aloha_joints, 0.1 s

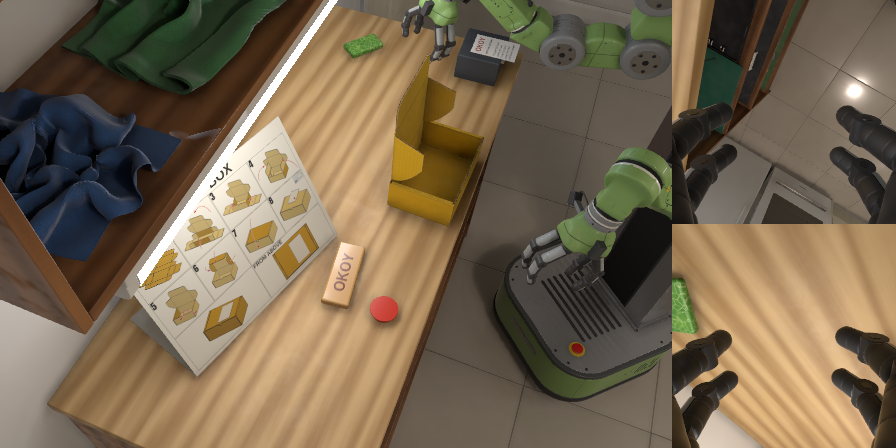R joints 37 -9 81 60 72 -161 -68, 444 -478 1009, 19 -15 -97, -19 96 -18, 77, tips 18 -46 146, 18 47 147, -18 47 146, -18 -47 146. L joints 0 -24 89 65 58 -146 39, 515 192 999, 31 0 -95, -90 34 -29, 77, tips 18 47 146, 18 -46 146, -18 -46 147, -18 47 147. Torso joints 678. Base. Camera 1121 614 1999, -23 -55 -81, -93 38 0
[-0.009, -0.422, 1.547, 1.136, 1.015, -2.540, 0.680, 0.61, 0.018, 0.047, 0.146, 0.018, -0.046, 0.146, -0.018, -0.046, 0.147, -0.018, 0.047, 0.147, 0.654, -0.162, 1.410, 1.046, 1.256, -2.819, -1.179, 0.61, 0.018, -0.046, 0.146, 0.018, 0.047, 0.147, -0.018, 0.047, 0.146, -0.018, -0.047, 0.146, 0.678, 0.000, 0.000, 0.000]

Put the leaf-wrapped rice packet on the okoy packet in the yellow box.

[-0.006, -0.423, 1.547, 1.137, 1.016, -2.540, 0.678, 0.61, 0.018, 0.046, 0.146, 0.018, -0.046, 0.146, -0.018, -0.046, 0.146, -0.018, 0.046, 0.147, 0.653, -0.167, 1.415, 1.048, 1.257, -2.820, -1.176, 0.61, 0.019, -0.047, 0.146, 0.018, 0.047, 0.147, -0.018, 0.046, 0.146, -0.018, -0.047, 0.146, 0.678, 0.000, -0.024, 0.067]
